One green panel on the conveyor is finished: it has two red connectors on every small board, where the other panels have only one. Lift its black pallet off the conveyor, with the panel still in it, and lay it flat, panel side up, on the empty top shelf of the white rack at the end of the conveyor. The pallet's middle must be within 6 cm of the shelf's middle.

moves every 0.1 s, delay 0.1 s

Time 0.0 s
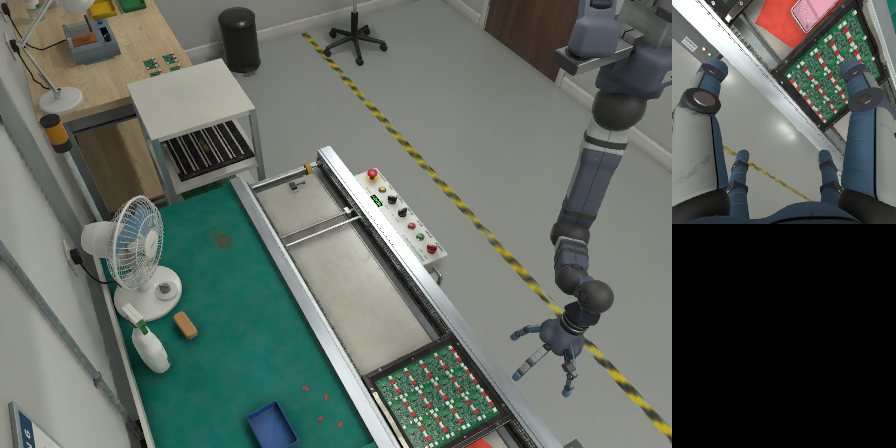C549 R622807406476596487447498585150t500414647i586500647m500586647r414500647e646768474

hold
R493497501498501501500t500504500i496500500m500496500r504500500
R483492503494502502500t500507500i493500500m500493500r507500500
R470485505490503504500t500510500i490500500m500490500r510500500
R458480507487504506500t500510500i490500500m500490500r510500500
R451476508486505508500t500509500i490500500m500490500r510500500
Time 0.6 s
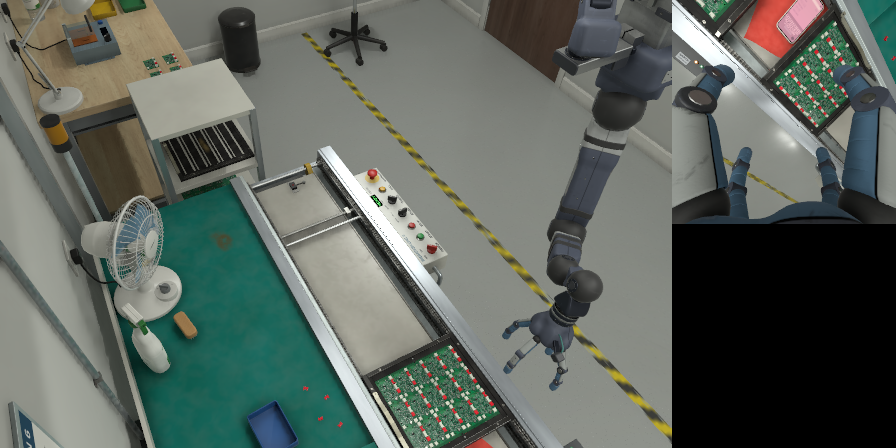C549 R615804407473594480449503586141t500421647i578500647m500578647r422500647e645769477

R450476509487505508500t500507500i491500500m500491500r509500500
R450475508489504508500t500505500i496500500m500496500r504500500
R449475507490503509500i501500500m500501500r499500500
R449475507491503509500t500501501i490500501m500490501r510500501
R449475508493502509500t500496500i499500500m500499500r501500500
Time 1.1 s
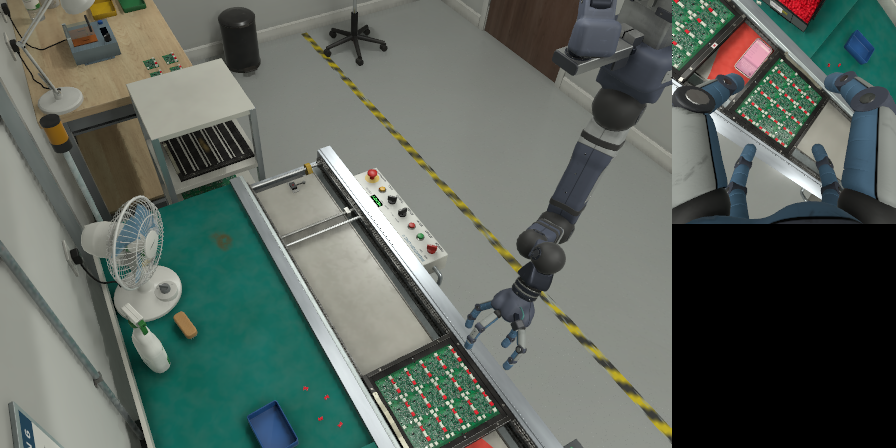C549 R585789411457582462454517587120t500433647i569500647m500569647r431500647e640769483

R450474508494502509500t500500499i499500499m500499499r501500499
R450474508494501509500t500504500i497500500m500497500r504500500
R449474508495500509500t500514500i483500500m500483500r517500500
R449475508496500508500t500502500i499500500m500499500r501500500
R449474507497499507500i506500499m500506499r494500499e464484497
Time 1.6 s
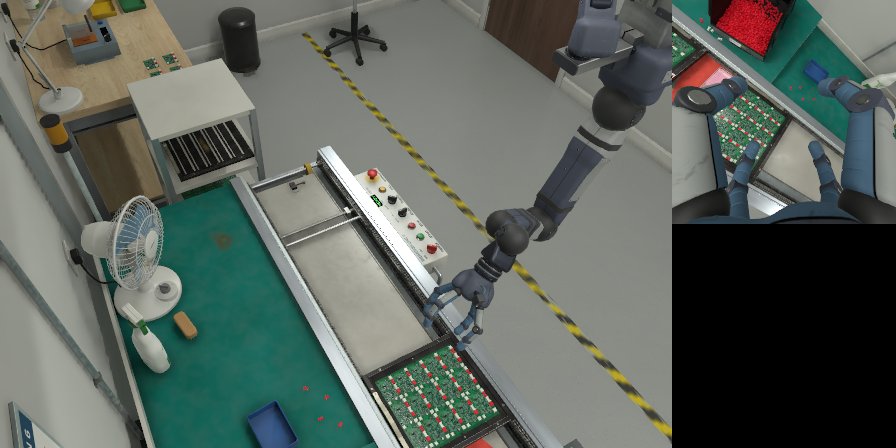C549 R558776415444570455453518586101t500439647i557500647m500557647r444500647e628766482

R450475508498498506500t500494499e460481498
R448474508499497505500
R450476507499497503500i502500500m500502500
R455477506499497502500
R466483505500497501500
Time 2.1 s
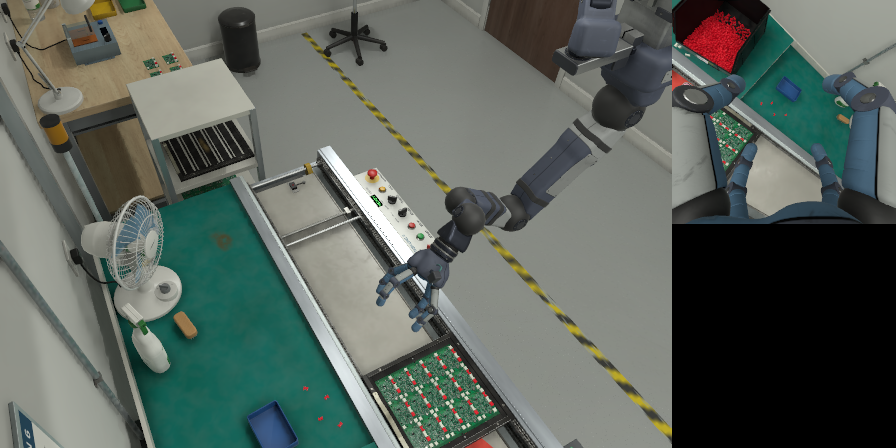C549 R531763419441563450448517583116t500434646i566500647m500566647r435500646e608755482

R480490503
R492496501
hold
hold
hold
B499495505
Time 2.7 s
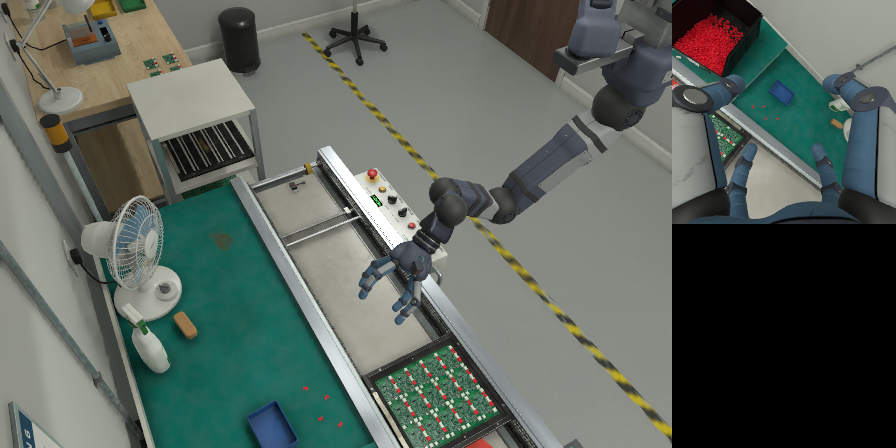C549 R524759420441563449446516582116t500434646i566500647m500566647r434500646e600749482

B498486513
B497476522
B497468531
B496460539
B496452545
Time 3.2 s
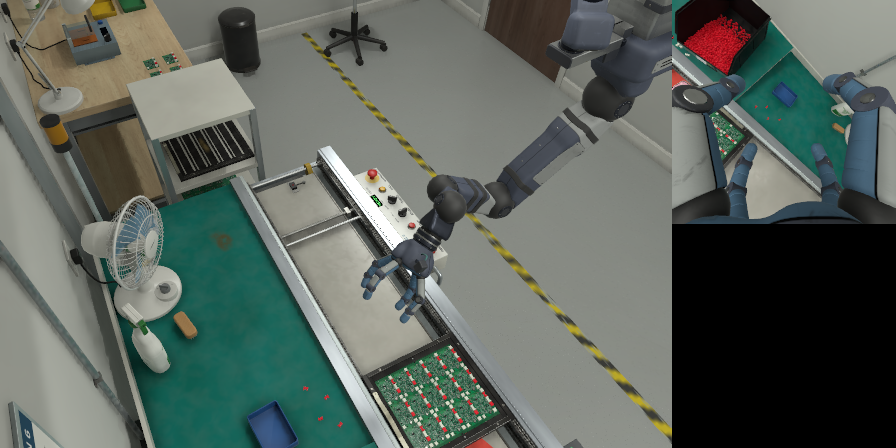C549 R526759420445563445440516578116t500434646i566500647m500566647r434500646e598749487

B495445551
B495439557
B495435562
B495432565
B495430567
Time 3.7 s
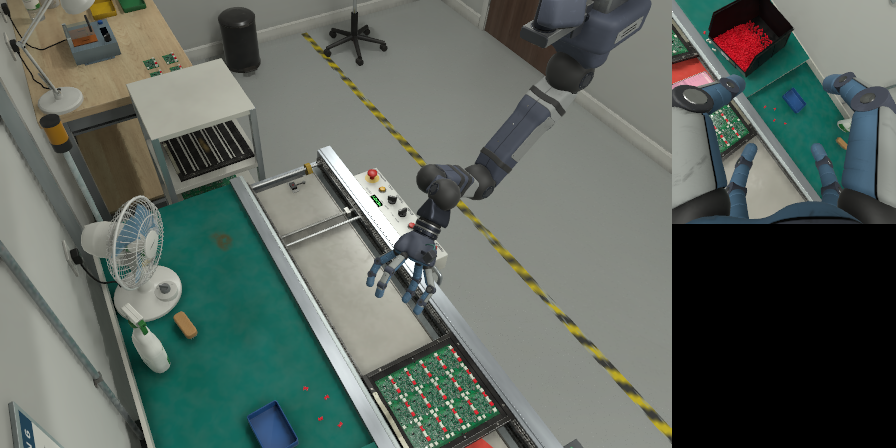C549 R531759424458563435425516564116t500434646i566500647m500566647r434500646e589749503

B495429567
B495430567
B495432565
B495434563
B495438559
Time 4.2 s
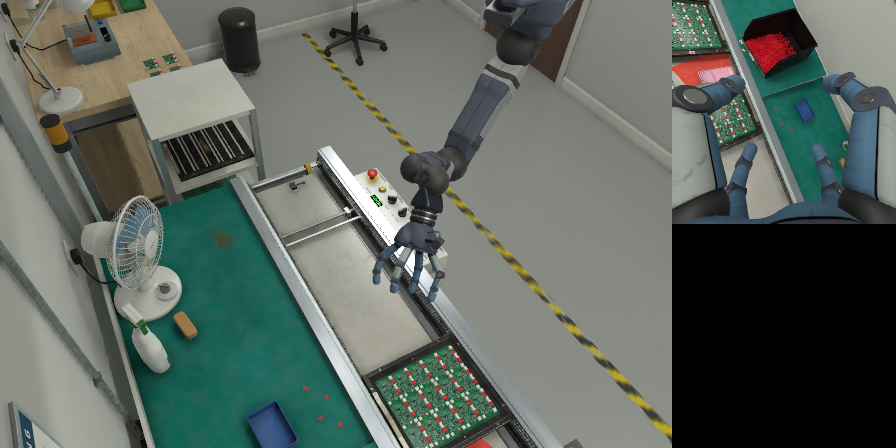C549 R537759428473563427413516546116t500434646i566500647m500566647r434500646e573749520

B495444554
B496450547
B496457541
B496465533
B497474525
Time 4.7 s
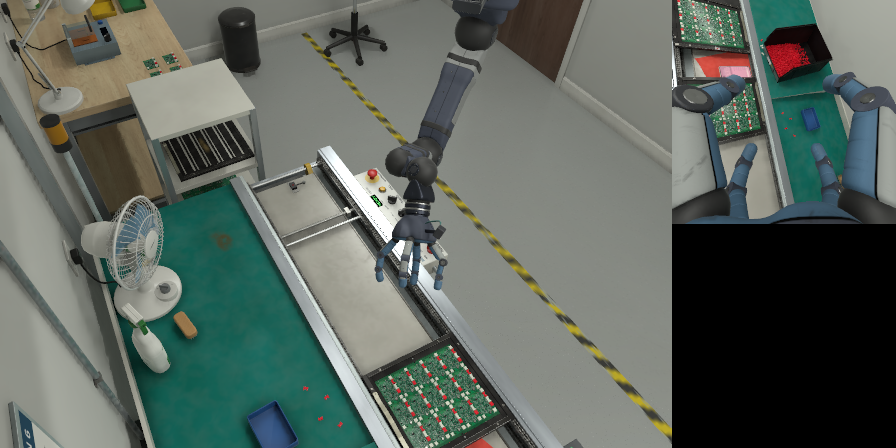C549 R540759434488563423405516527116t500434646i566500647m500566647r434500646e558749530

B498483516
B499492508
hold
hold
hold
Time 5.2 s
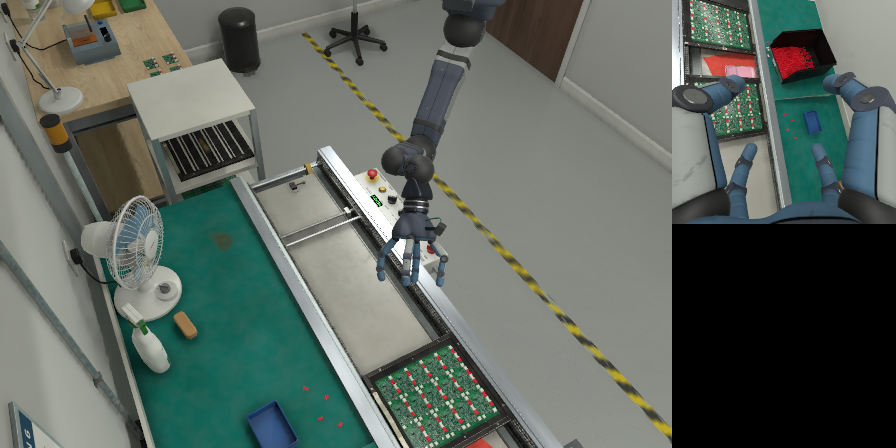C549 R541759435492563423404516523116t500434646i566500647m500566647r434500646e554749533

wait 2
R500502500
R500505500e500505500
R500509500e500509499
R500512500e499513499
R500516500e500516499
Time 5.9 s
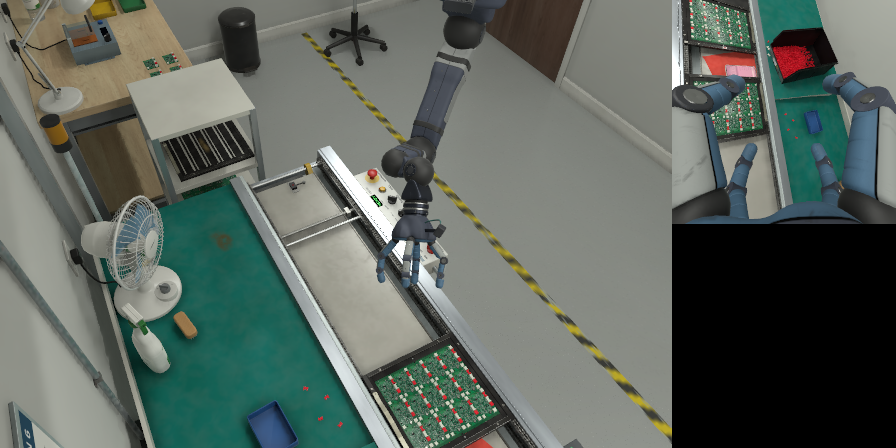C549 R541761435492563423404516523116t500434646i566500647m500566647r434500646e554751533

R500520500e500520500
R500524500e501523502
R500527500e503526504
R500525500e503525503
R500522500e501522501
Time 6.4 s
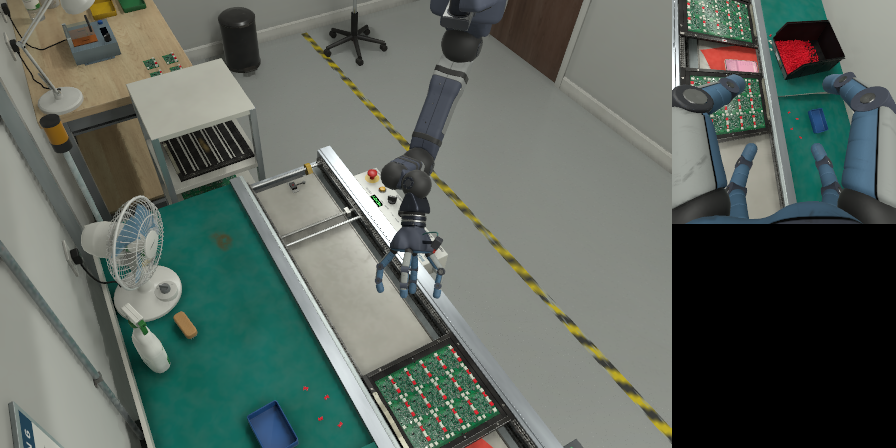C549 R541773435492563423404516523116t500434646i566500647m500566647r434500646e555762533

R500520500e500521500
R500520500e500521500
R500521500e500521500
R500522500e501522500
R501521500e500521500
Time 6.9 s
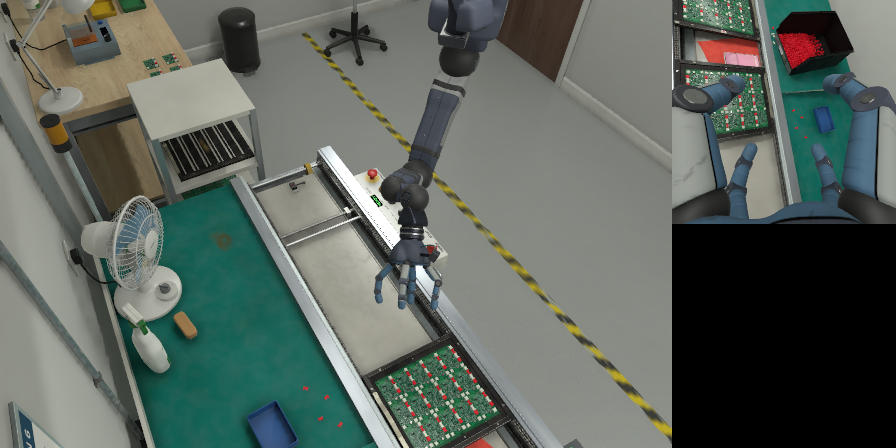C549 R541784435492563423404516523116t500434646i566500647m500566647r434500646e555774534

R501520500e500520499
R500521500e500521500
R499521500e500521500
R500520500e499520499
R500521500e500521500
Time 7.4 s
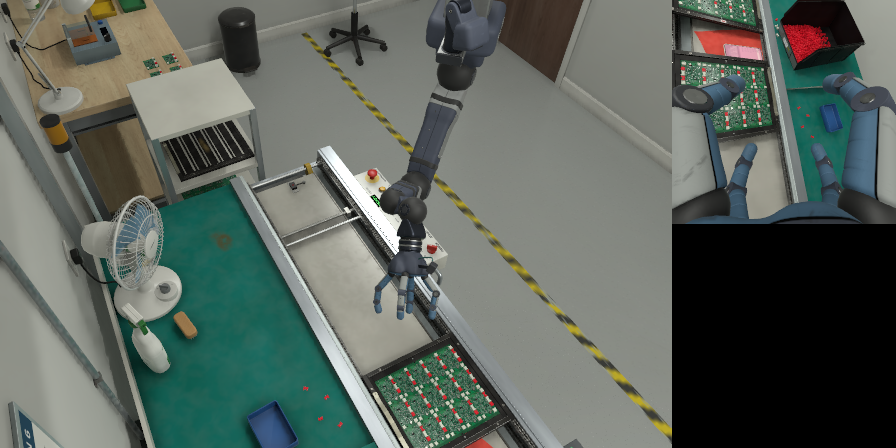C549 R541795435492563423404516523116t500434646i566500647m500566647r434500646e555785534

R500521500e500521500
R500522500e501522501
R500521499e500521500
R500520500e499520499
R500520500e500521500
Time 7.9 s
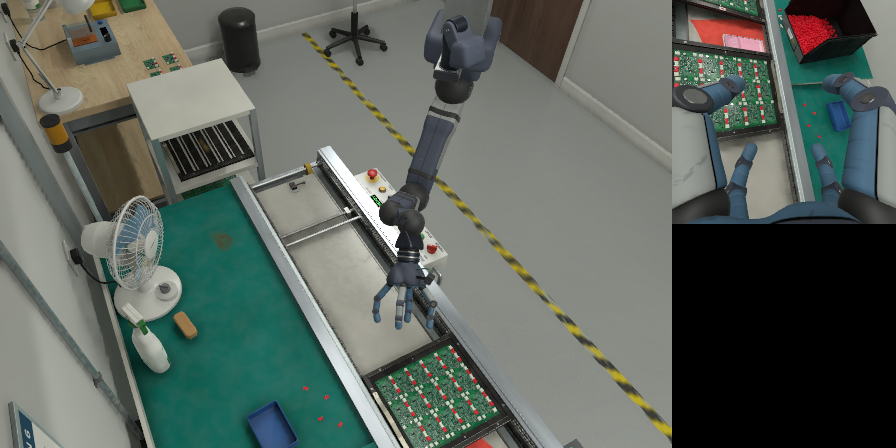C549 R541807435492563423404516523116t500434646i566500647m500566647r434500646e555797534

R500520500e500520500
R501521500e500521500
R500521500e500521500
R500521500e500521500
R500521500e500521500
